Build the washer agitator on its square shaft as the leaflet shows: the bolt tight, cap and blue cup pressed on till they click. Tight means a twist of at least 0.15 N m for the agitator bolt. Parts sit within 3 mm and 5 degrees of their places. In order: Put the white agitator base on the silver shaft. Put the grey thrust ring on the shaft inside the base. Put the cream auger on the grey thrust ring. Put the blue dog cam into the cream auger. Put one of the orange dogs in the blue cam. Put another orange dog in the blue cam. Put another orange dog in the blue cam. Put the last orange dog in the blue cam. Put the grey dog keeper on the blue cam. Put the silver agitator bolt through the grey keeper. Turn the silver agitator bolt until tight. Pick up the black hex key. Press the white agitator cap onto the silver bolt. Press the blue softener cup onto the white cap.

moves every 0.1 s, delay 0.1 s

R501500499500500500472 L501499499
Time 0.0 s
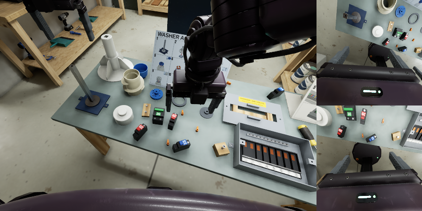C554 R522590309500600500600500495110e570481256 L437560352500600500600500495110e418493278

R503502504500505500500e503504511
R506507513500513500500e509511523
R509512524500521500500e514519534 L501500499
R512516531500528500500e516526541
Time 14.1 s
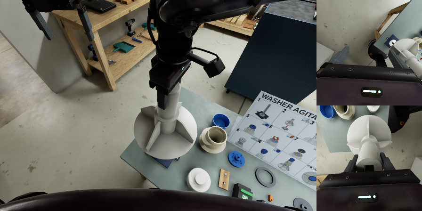C555 R507582313500600501446500416060e575496279 L437560352500600500600500495110e417493278

R500525498
R500534498
R500539499
R500540498e494517517
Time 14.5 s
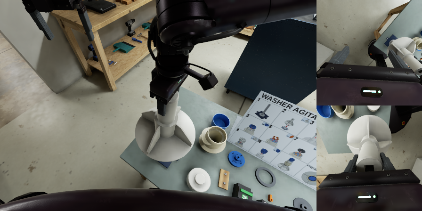C555 R507592313500600501446501416060e574500284 L437560352500600500600500495110e417493278

R500540498e492517516
R500539497e492520517
R500539498e492522517
R500540498e490522516
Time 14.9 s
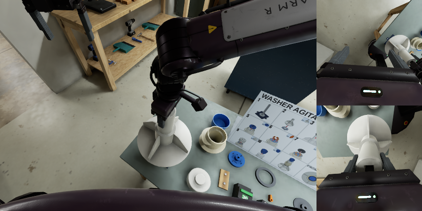C555 R507612313500600501446500416060e571508292 L436560352500600500600500495110e417493278

R500540498
R500536497
R500530497
R500523497
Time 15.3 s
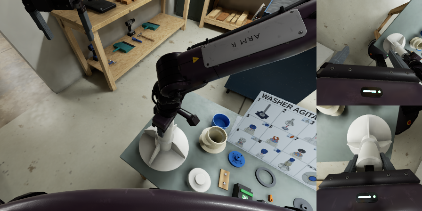C555 R507630313500600500446500416060e567518298 L436560351500600500600500495110e417493277

R500515497
R500506497
hold
R500498498
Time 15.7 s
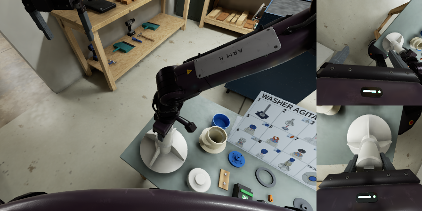C555 R507638313500600500446500416060e566523301 L436560351500600500600500495110e417493277

hold
R500497499
hold
hold
hold
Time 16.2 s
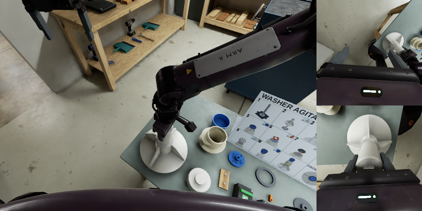C555 R507638313500600500446500416060e566523301 L437560351500600500600500495110e417493277

R501499499500500500540
R501499499500500500540
R501499499500500500540
R501499499500500500540
R501499499500500500540
R501500499500500500530
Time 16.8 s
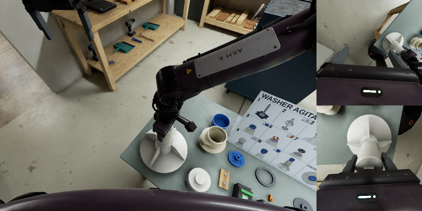C555 R507638314500600500446500416067e566523301 L437560352500600500600500495110e417493278

hold
hold
hold
R501499498
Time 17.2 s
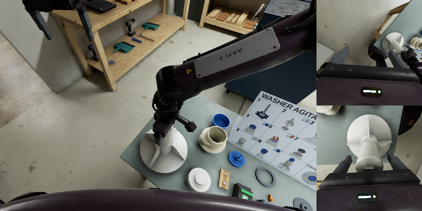C555 R507638314500600500446500416100e566523301 L437560352500600500600500495110e418493278

R501498498
R501485499
R501469498
R507464498502500504500
